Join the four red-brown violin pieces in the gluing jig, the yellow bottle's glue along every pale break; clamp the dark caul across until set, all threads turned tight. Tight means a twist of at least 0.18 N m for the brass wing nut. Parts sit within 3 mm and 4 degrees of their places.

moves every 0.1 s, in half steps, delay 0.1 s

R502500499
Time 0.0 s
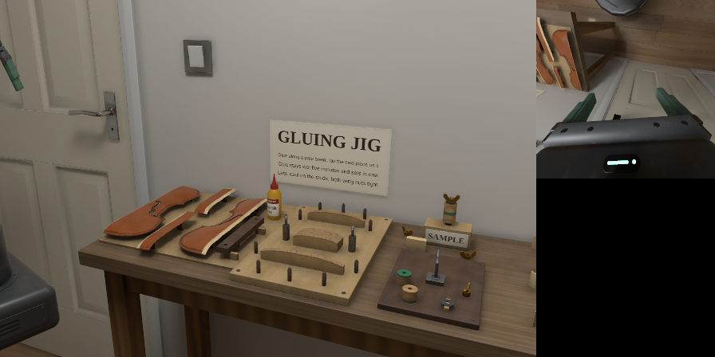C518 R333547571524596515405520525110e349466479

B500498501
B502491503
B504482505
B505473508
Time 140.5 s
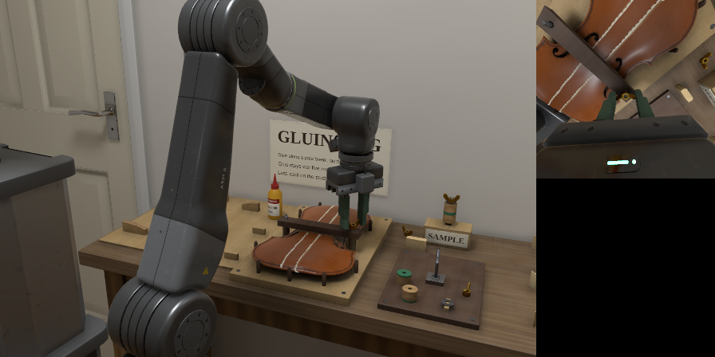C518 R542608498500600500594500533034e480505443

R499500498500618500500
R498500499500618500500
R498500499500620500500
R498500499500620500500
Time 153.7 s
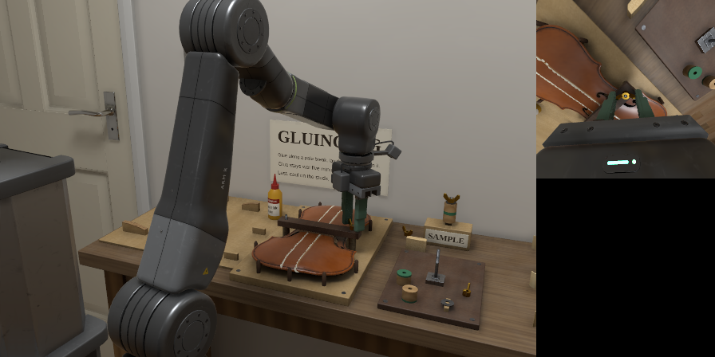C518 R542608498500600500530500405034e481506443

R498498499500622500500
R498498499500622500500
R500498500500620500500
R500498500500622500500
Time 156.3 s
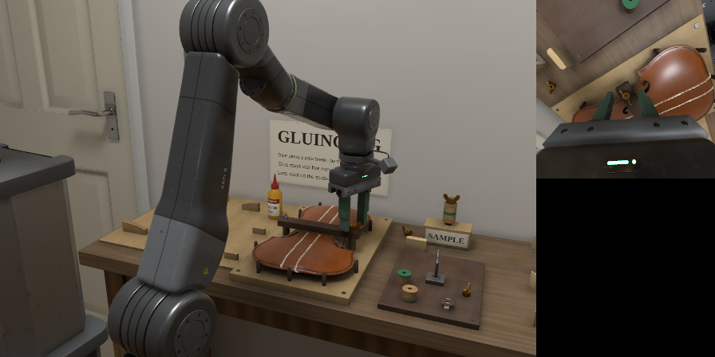C518 R542608498500600500430500429044e481506444

R499500498500380500500
R498498499500380500500
R498498499500378500500
R498498499500378500500
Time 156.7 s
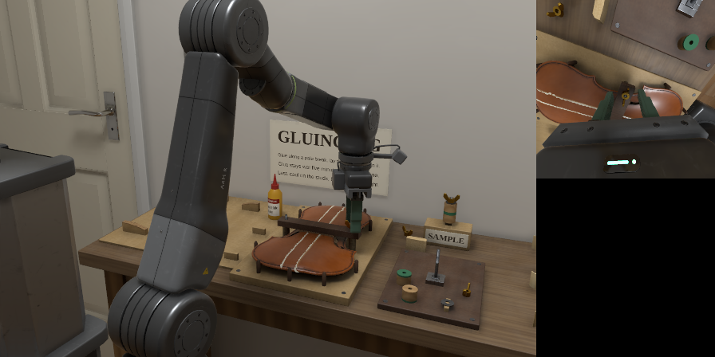C518 R542608498500600500522500403044e481506443

R501500498500378500500
R501500498500378500500
R498498499500406500460
R498498499500454500460
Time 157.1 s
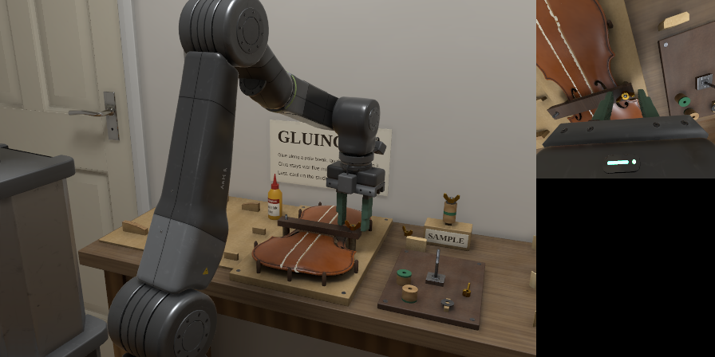C518 R542608498500600500589500455044e481506443

R498498499500488500460
R499500498500498500466
hold
hold
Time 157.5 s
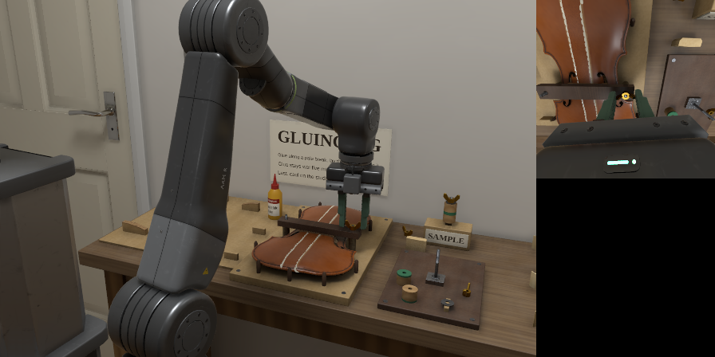C518 R542608498500600500594500466034e481506443

R499500498500528500500
R499500498500576500500
R499500498500608500500
R499500498500620500500
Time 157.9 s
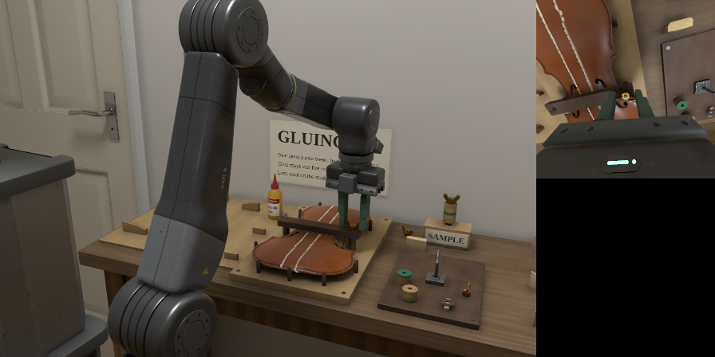C518 R542608498500600500576500435034e481506443

R498500499500622500500
R498500499500622500500
R498500499500622500500
R498500499500622500500
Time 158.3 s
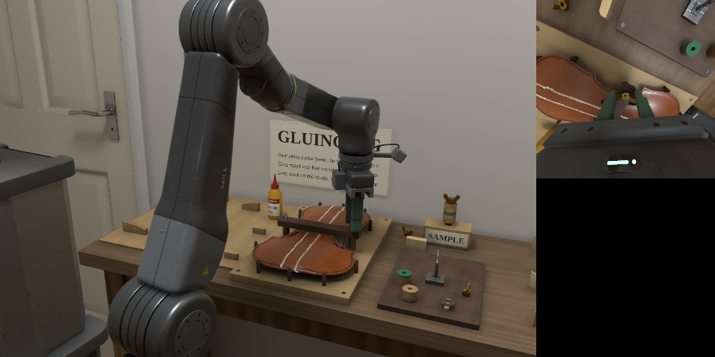C518 R542608498500600500497500400034e481506443

R498500499500620500500
R498500499500620500500
R498500499500622500500
R498500499502622501500
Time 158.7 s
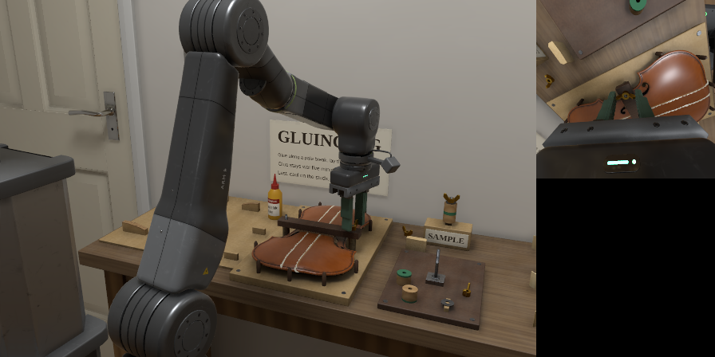C518 R542608498500600500414500449034e481506444

R498498499502622501500
R500498500500622500500
R500498500500596500510
R500498500501548498500
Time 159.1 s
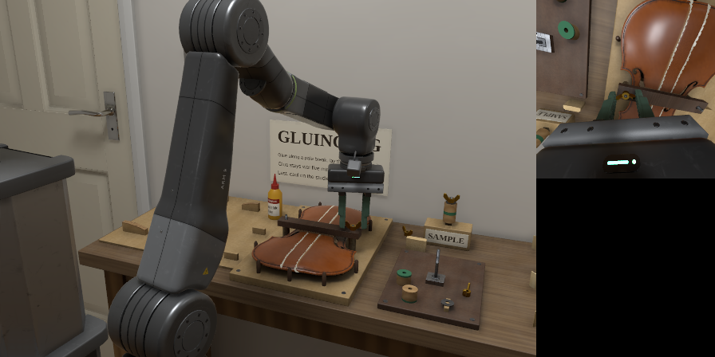C518 R542608498500600500404500529034e481506444

hold
hold
hold
hold
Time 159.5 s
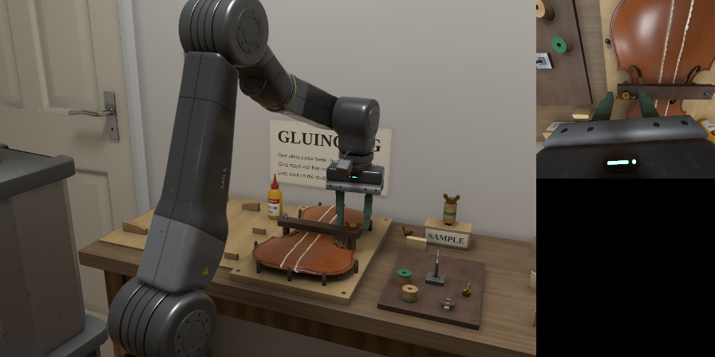C518 R542608498500600500406500534044e481506443

R499500498500472500500
R499500498500426500500
R498500499500392500500
R498498499500380500500
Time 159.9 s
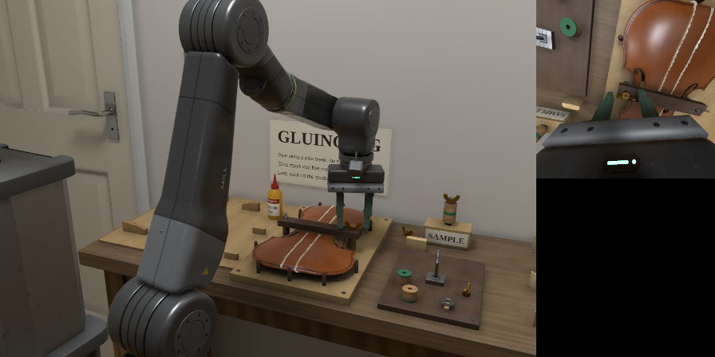C518 R542608498500600500400500500044e481506443

R498498499500378500500
R499498498500378500500
R499498498500378500500
R499498498500378500500
